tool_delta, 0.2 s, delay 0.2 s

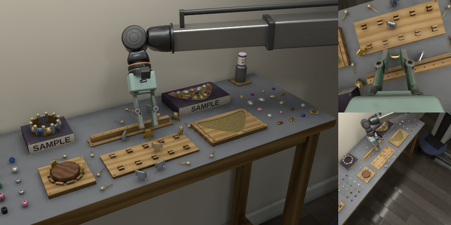R -58 537 881, 15 82 -55, -96 0 -26, 24. Base. Camera 1447, 0 50 87, 100 0 0

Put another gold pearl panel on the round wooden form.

R491500513501500499500 B500500500
